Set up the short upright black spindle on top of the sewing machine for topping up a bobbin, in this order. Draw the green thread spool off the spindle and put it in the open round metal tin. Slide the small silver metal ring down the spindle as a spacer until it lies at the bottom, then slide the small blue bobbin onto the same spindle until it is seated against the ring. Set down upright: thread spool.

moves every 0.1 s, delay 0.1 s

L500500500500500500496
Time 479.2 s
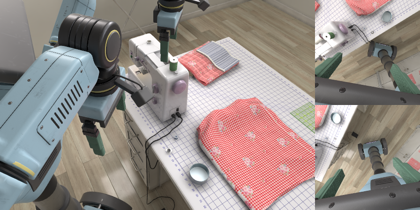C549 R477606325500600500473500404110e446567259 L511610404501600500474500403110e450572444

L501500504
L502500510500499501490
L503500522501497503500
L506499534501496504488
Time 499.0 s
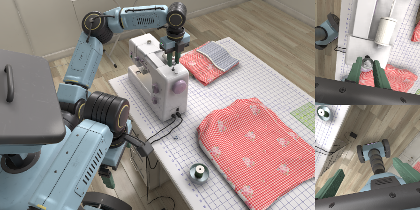C549 R477646325500600500473500404110e446607259 L520664451500600500586500551026e446624455

L500513500500500500497
L500513501500500500497
L500511500500500500497
L500509500500500500497
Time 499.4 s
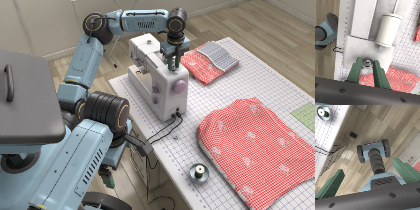C549 R477646325500600500473500404110e446607259 L520669451500600500586500551026e446626457

L500507500500500500497
L500504500500500500497
hold
L500501500500500500497
L500501500500500500497
hold
L500501500500500500510
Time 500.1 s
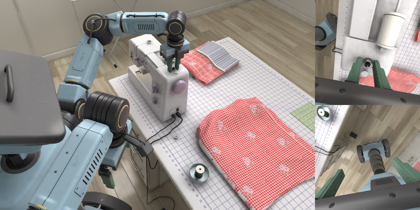C549 R477646325500600500473500404110e446607259 L520671451500600500586500551026e446627458

L500501500500500500509
hold
hold
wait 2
L500493500
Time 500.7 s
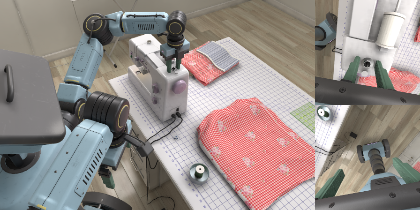C549 R477646325500600500473500404110e446607259 L520671451500600500586500551034e446627458

L500485499
L500480499
L500481500
L500489500
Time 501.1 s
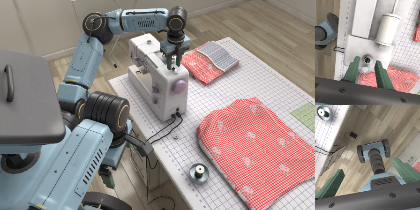C549 R477646325500600500473500404110e446607259 L520665451500600500586500551035e447624456

hold
hold
L500491499
L501484494
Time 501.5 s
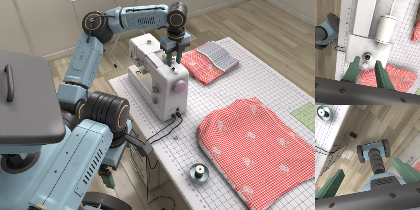C549 R477646325500600500473500404110e446607259 L520663451500600500586500551035e447623455

L504486476500502500500
L506494457501503501500
L507499447501504501500
L508504446501504501500
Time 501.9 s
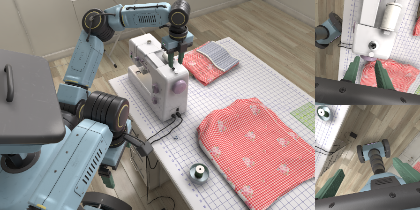C549 R477646325500600500473500404110e446607259 L522657438499600501588500548035e450616448

L507516451501504501500
L506530458501505500500
L504543471501505500500
L503551484500504500500
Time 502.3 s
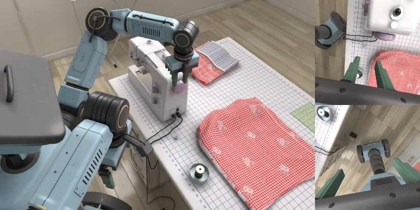C549 R477646325500600500473500404110e446607259 L524664419499600504591500542035e455613443

L501555492500504501500
L501556494501504501500
L501556495501503500500
L500555495501503500500
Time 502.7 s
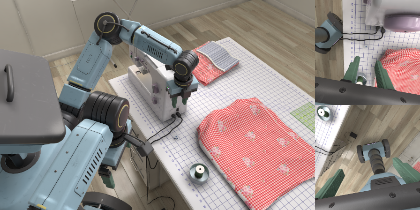C549 R477646325500600500473500404110e446607259 L525688413498600505593500536035e461618444

L500555495501504500500
L501555496500504500500
L501555497500504500500
L501551498501504500500
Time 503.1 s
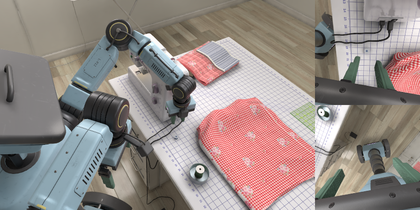C549 R477646325500600500473500404110e446607259 L525712411497600507595500531035e470625443

L500539499501503500500
L500524499
L500511500
hold
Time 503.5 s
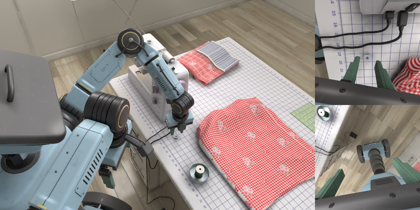C549 R477646325500600500473500404110e446607259 L525730411497600508596500527035e477631440

L500500500
hold
L500501500
L500508500
L501516500
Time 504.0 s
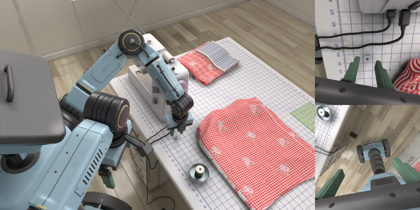C549 R477646325500600500473500404110e446607259 L525731411498600508596500527035e478631440

L501516500
L501512500
L500509500
L500508500
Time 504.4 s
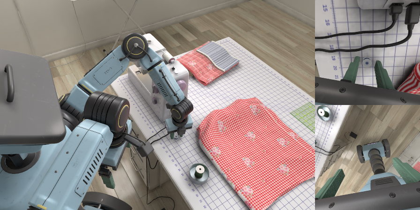C549 R477646325500600500473500404110e446607259 L526738411498600508596500527035e480634439

L500506500
L500504500
L500502500500501500503
L500502500500501500503
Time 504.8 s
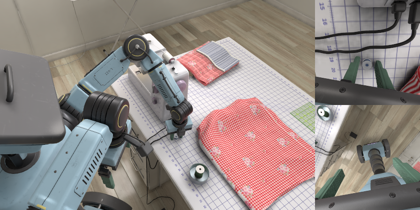C549 R477646325500600500473500404110e446607259 L526740411498600508596500527035e481635439

L501502500500500500500
hold
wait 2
L501502500500500500496
hold
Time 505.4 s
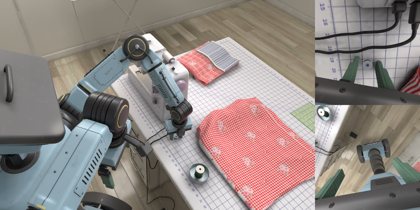C549 R477646325500600500473500404110e446607259 L525740411498600509596500527036e481635439

L500502500500500500496
hold
L500502500500500501496
hold
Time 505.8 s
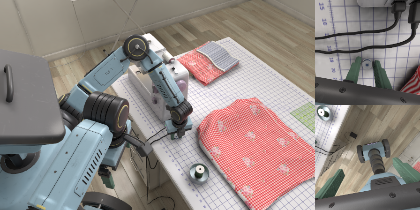C549 R477646325500600500473500404110e446607259 L526740411498600509596500527026e482635438

L500502500499500500496
hold
L499502500500500500496
hold
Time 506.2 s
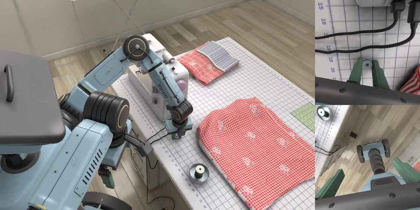C549 R477646325500600500473500404110e446607259 L526740411498600508596500527020e481635439

L499502500500500501496
hold
hold
hold
L498494500
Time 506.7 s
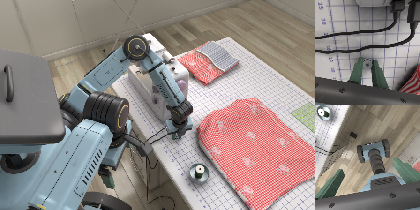C549 R477646325500600500473500404110e446607259 L526740411498600508596500527020e482635438

L498483500500499500500
L500466500500498500500
L500453501500498500500
L499447502500498500500
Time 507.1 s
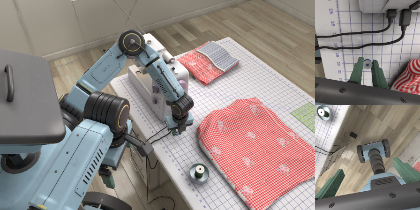C549 R477646325500600500473500404110e446607259 L526729411498600508596500528020e478632440

L499447503500497501500
L499447503501496501500
L500446504501496500500
L499445505500497500500
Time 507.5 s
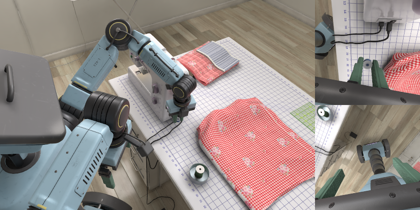C549 R477646325500600500473500404110e446607259 L525705412497600508594500533020e468624443

L499446505500497501500
L500446505500497501500
L500447505500496500500
L499448508501496500500
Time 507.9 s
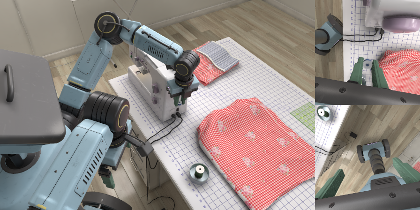C549 R477646325500600500473500404110e446607259 L525681414497600507593500538020e461617443

L498449514501496500500
L496458526500496500500
L494468538500496500500
L493482548500496500500
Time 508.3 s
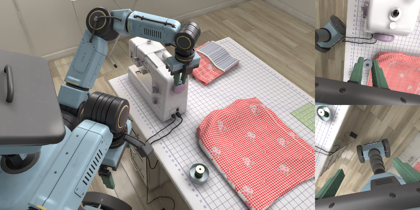C549 R477646325500600500473500404110e446607259 L524660423496600507590500544020e456612442

L493494552501496500500
L493502552501496500500
L493506548501497500500
L496512531501498500500
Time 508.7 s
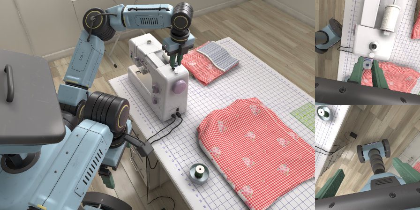C549 R477646325500600500473500404110e446607259 L520658446496600507587500549020e450617449

L498515513
L500511502500499500500
hold
hold
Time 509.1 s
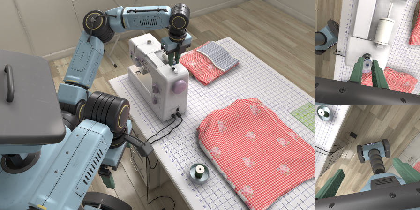C549 R477646325500600500473500404110e446607259 L519663451496600507586500551020e448621453

L500500500
hold
L500504499
L500508499
L500508499
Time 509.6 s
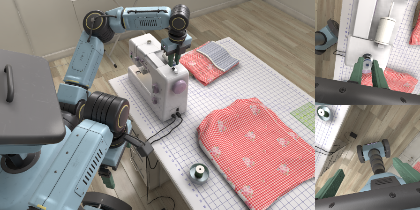C549 R477646325500600500473500404110e446607259 L519664451496600507586500551020e448621453

L500506500
L500505500
L500504500
L500503500
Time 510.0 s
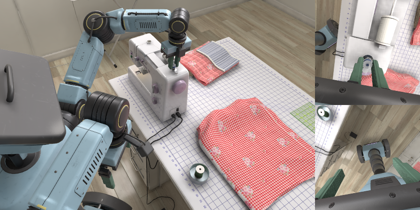C549 R477646325500600500473500404110e446607259 L519666451496600507586500551020e448623454

L500503500
hold
hold
L500504500
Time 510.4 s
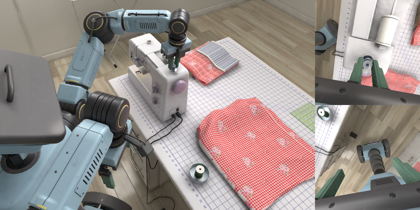C549 R477646325500600500473500404110e446607259 L520667451496600507586500551020e448623454

L500508500
L500506500
hold
hold
L500503500500500501512
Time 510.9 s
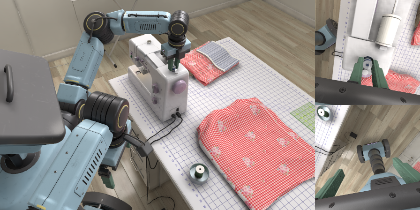C549 R477646325500600500473500404110e446607259 L520669451496600507586500551020e448624455

hold
hold
hold
L500499500
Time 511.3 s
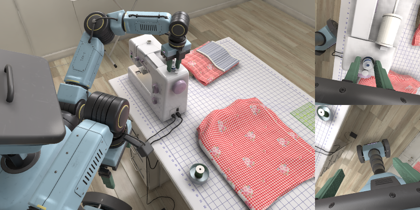C549 R477646325500600500473500404110e446607259 L520670451495600507586500551032e448624455

hold
hold
hold
L500491500
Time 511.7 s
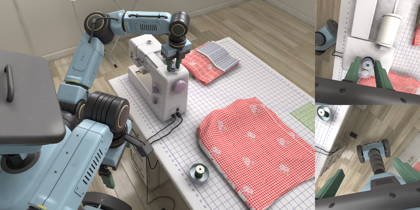C549 R477646325500600500473500404110e446607259 L520669451495600507586500551032e448624455

L500480499
L500467499
L500458499
L500464500
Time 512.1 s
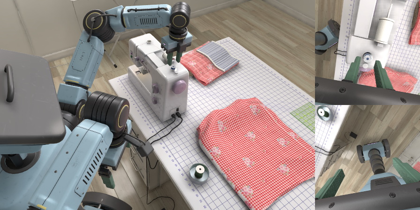C549 R477646325500600500473500404110e446607259 L520658451495600507586500551032e449620452

L500476500
L500489500
L500497500
hold
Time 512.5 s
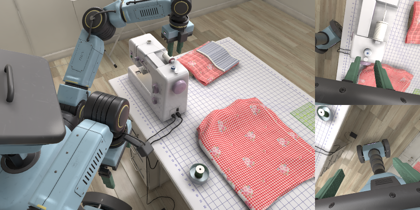C549 R477646325500600500473500404110e446607259 L519649451495600507586500551032e450615448

hold
hold
hold
hold
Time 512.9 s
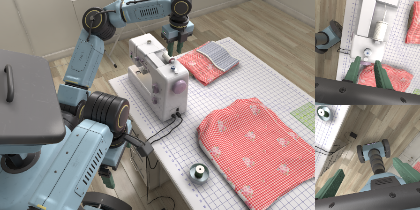C549 R477646325500600500473500404110e446607259 L519649451495600507586500551032e450615447

hold
hold
hold
hold
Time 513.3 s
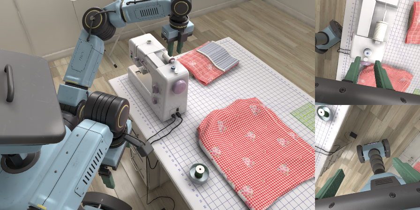C549 R477646325500600500473500404110e446607259 L519649451495600507586500551032e450615447

done
